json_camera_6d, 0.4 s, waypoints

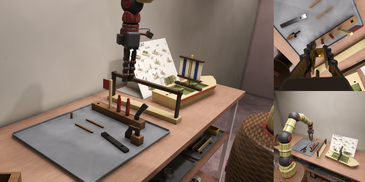R -41 -62 1107, -9 93 36, -37 -36 86, 19. Camera 562, 8 -93 -35
{"arm": {"position": [-0.041, -0.062, 1.107], "rotation": [-0.926, 0.058, -0.372, -0.367, -0.365, 0.856], "gripper": 0.019}}

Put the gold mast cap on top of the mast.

{"arm": {"position": [0.015, -0.143, 1.142], "rotation": [-0.988, -0.025, -0.153, -0.134, -0.361, 0.923], "gripper": 0.000}}
